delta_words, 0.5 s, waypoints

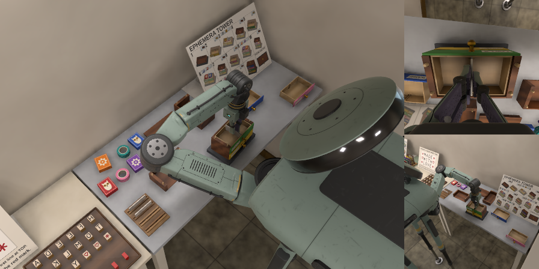R 122 1102 837, 0 100 -1, -62 -1 -78, 2. Base. Camera 2005, 0 81 59, 100 0 0

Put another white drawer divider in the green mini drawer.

R down 7 tipaway 0 close 2 B500500500
